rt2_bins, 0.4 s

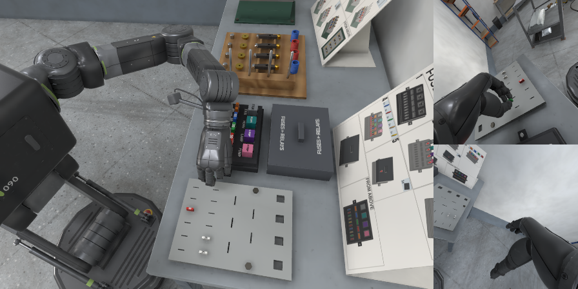R 396 -184 322, 0 0 -100, 100 0 0, 96, tips 15 -12 123, 21 106 124, 4 106 125, -13 107 122, -28 104 102. L 472 193 70, 4 -6 -100, -27 96 -7, 1, tips 15 -39 124, 24 -55 125, 7 -54 125, -10 -41 59, -21 -40 54. Base. Camera 663 -86 655, -30 51 -81, 90 43 -6

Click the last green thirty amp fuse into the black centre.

0 128 129 128 128 128 128 0 128 128 128 128 128 128 128 128 128 128 128 128 128 128 128 100 193 126 128 128 128 253 128 128 128 128 128 128 128 128 128 128 128 127 128 128 127 128 128 128
